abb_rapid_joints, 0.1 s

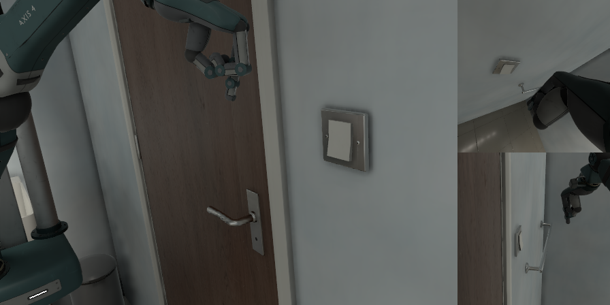R joints -35 33 28 82 1, 561 372 1342, 0 1 -100, 82 57 0, 0, tips 23 46 81, 16 52 126, 6 43 75. Torso joints 599. Camera 1025 95 1418, -83 48 -28, 53 84 -11
MoveAbsJ [-35.2,33.2,27.9,81.8,0.8], vmax, fine, tool0;
g_MoveTo 0.0;
Set_thumb [22.5,46.4,80.9];
Set_index [16.5,52.0,125.8];
Set_middle [6.1,43.4,75.3];
Set_torso [599.4];

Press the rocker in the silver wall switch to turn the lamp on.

MoveAbsJ [-35.2,29.2,36.1,75.5,3.9], vmax, fine, tool0;
Set_thumb [21.2,44.4,80.5];
Set_index [17.0,48.9,124.7];
Set_middle [6.2,43.2,74.9];
